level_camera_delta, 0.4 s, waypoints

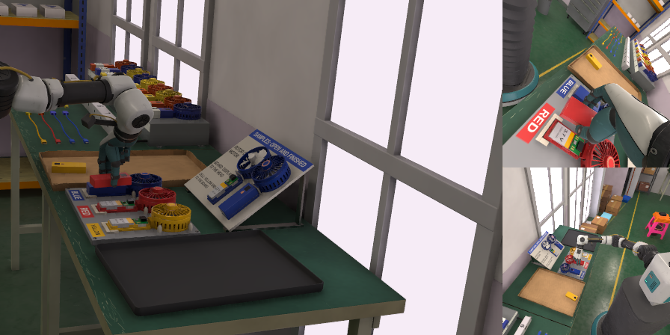R -296 563 1730, 0 100 1, -48 -1 88, 37, tips 15 20 124, 23 72 125, 7 72 125, -10 42 56, -22 41 51. Base. Camera 645, 3 28 96, 100 -9 0

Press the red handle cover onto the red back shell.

R526527464499511500485t503530491i499484496m499485495r500501499l500500500 B500500500
